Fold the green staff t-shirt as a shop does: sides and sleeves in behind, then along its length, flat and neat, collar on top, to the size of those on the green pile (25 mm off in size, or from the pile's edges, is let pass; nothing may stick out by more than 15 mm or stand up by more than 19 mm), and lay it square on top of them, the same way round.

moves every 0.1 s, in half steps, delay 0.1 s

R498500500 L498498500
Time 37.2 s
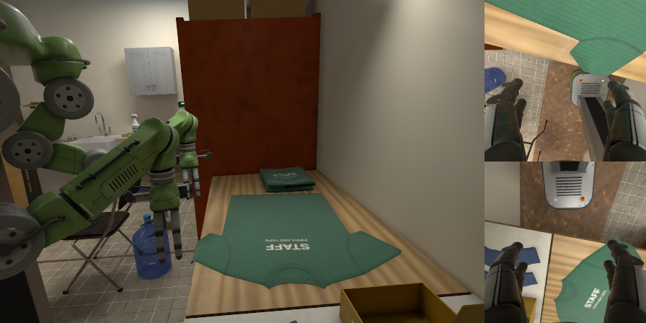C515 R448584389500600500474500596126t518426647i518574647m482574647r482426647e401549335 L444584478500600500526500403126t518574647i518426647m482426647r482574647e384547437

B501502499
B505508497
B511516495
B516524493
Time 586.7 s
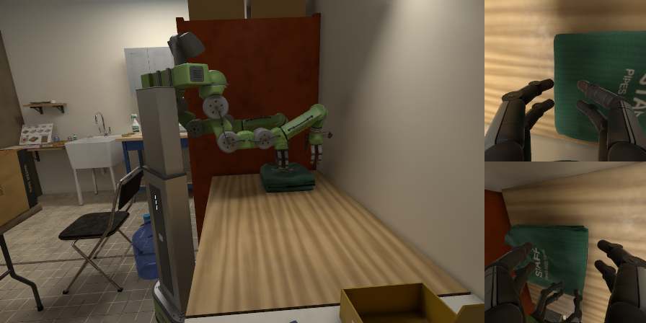C515 R591584586499594534503534406100t518442647i518558646m482558647r482442646e519550553 L549597590501598482497518598037t519527646i518474647m482473647r482527647e471535611

L483476521498500502500t500507500i500492500m500493500r500507500
L483476523t500502500i500497500m500498500r500503500
L480478524t500507500i500493500m500492500r500508500
L480480528t500502500i500498500m500497500r500503500
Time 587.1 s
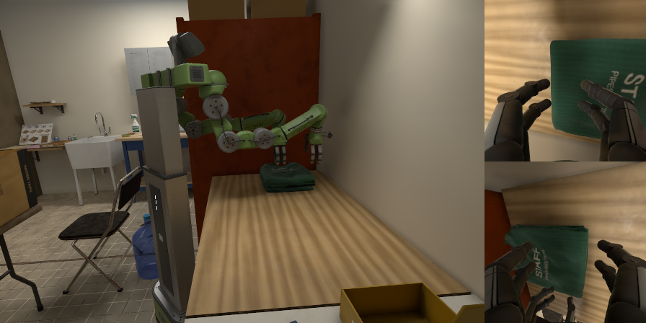C515 R591584586499594534503534406100t518442647i518558646m482558647r482442646e519550553 L546592595501598481497519598048t519532647i518468647m482468647r482532647e468534613

L479480530t500507500i500493500m500492500r500507500
L479480532t500502500i500498500m500498500r500502500
L477484532498500502500t500507500i500492500m500493500r500507500
L479486532t500502500i500497500m500498500r500502500
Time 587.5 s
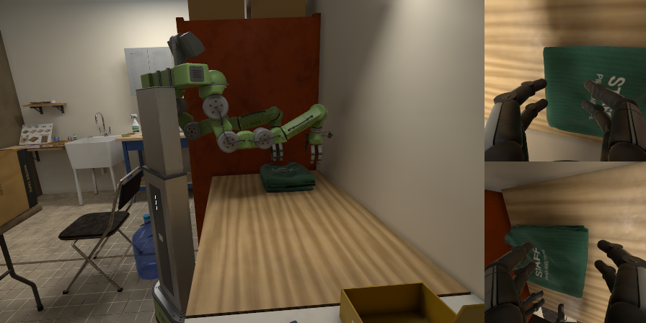C515 R591584586499594534503534406100t518442647i518558646m482558647r482442646e519550553 L542589602501598480496520598059t519538647i518463647m482463647r482537647e464534617

L479488530t500507500i500492500m500493500r500507500
L482490529t500502500i500498500m500498500r500502500
L483494523t500507500i500493500m500493500r500508500
L486494517t500502500i500498500m500497500r500503500
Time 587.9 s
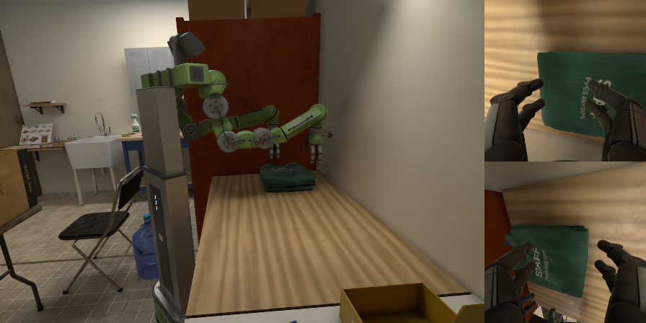C515 R591584586499594534503534406100t518442647i518558646m482558647r482442646e519550553 L539587608501598480496520598070t519543647i518457647m482458647r482542647e462534620

L490496510t500507500i500493500m500492500r500508500
L492498507t500510500i500489500m500489500r500511500
Lt500512500i500487500m500487500r500512500
Lt500509500
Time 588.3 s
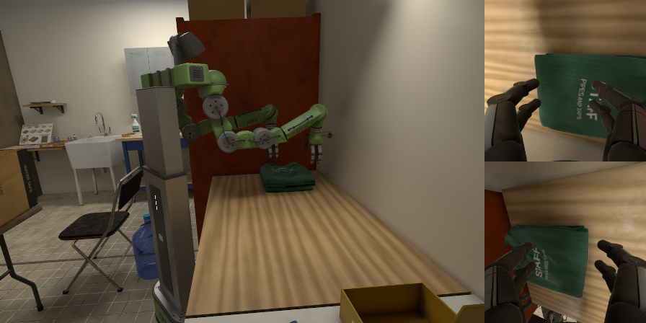C515 R591584586499594534503534406100t518442647i518558646m482558647r482442646e519550553 L538587609500598480496520598091t519554647i518447647m482447647r482553647e461534620

hold
hold
Lr500501500
R496496501t500499500i500501500m500501499r500499500
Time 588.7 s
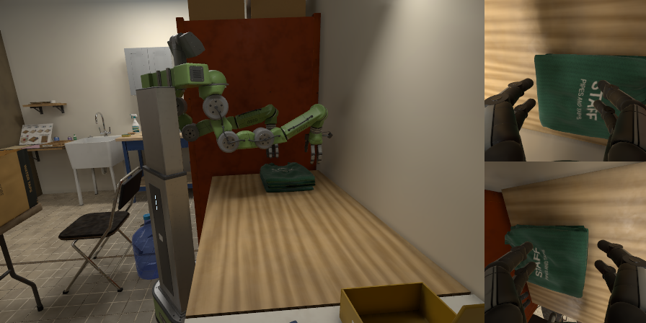C515 R591584586499594534503534406100t518442647i518558646m482558647r482442646e519550553 L538587609500598480496520598100t519558647i518442647m482442647r482557647e461534620

R493496503
R487498503t500497500i500503500m500504500r500497500
R478498506t500497500i500503500
R472498506t500497500i500503500m500503500r500497500
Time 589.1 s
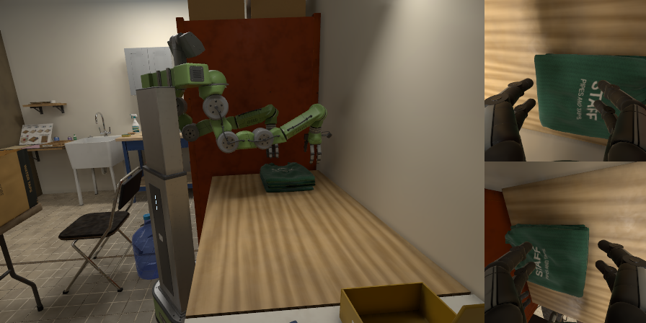C515 R589583587499594534503534406104t518440647i518560647m482561647r482440646e518551553 L538587609500598480496520598100t519558647i518442647m482442647r482558647e461534620

R467498509t500496500i500504500m500503500r500496500
R467498511i500503500r500497500
R467498511t500495500i500506500m500506500r500494500
R467498511t500498500i500502500m500502500r500498500
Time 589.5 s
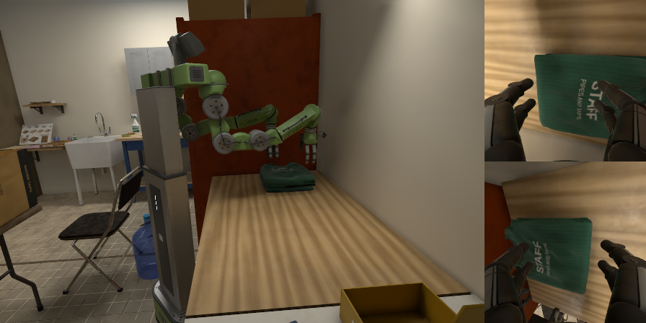C515 R583583589499594534503534406113t518435647i518564647m482565647r482436647e513553553 L538586609500598480496520598100t519558647i518442647m482442647r482558647e461534620

R465500511t500494500i500506500m500506500r500494500
R465498511t500498500i500502500m500502500r500498500
R467498509t500494500i500506500m500506500r500494500
R472498508t500499500i500502500m500501500r500498500
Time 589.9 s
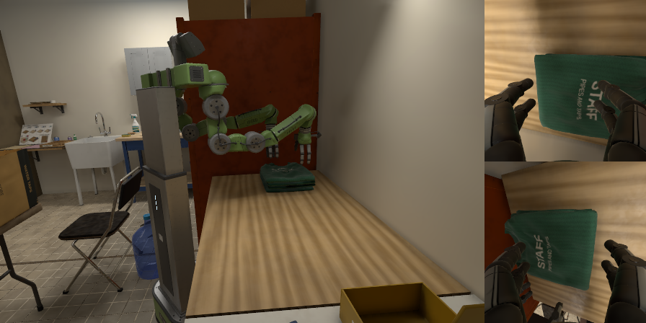C515 R576583591499594534503534406123t518430647i518570647m482570647r482430646e507555554 L538586609500598480496520598100t519558647i518442647m482442647r482558647e461534620

R478498506t500496500i500504500m500504500r500496500
R487498503
Ri500502500r500498500
Rt500499500
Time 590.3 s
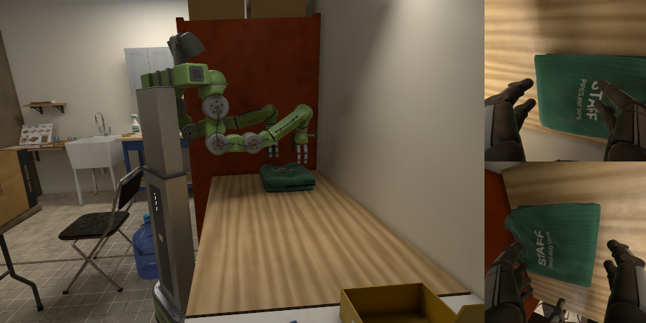C515 R574583592499594534503534406126t518426647i518574646m482574647r482426646e506555554 L538586609500598480496520598100t519558647i518442647m482442647r482558647e461534620

hold
hold
R498498502 L496498501500500498500
R499498504 L493498503t500501500i500499500m500499500r500502500
R503498507498500500500e505498503 L491498504501500496500e491522502
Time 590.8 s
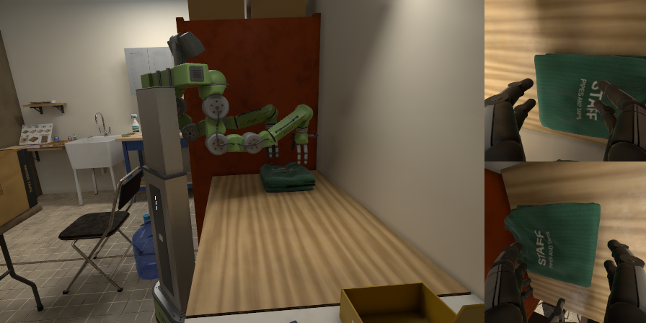C515 R574584592499594534503534406126t518426647i518574646m482574647r482426646e506555554 L538586609501598480497520598100t519558647i518442647m482442647r482558647e460534620

R506496510e512496509 L489500506502500492500t500503500i500497500m500497500r500503500e496518501
R509496514 L484502509502498490500
R512496519498500500500 L481502510503498488500t500503500i500497500m500497500r500502500
R516498522 L478506509505498487500t500503500i500497500m500497500r500503500
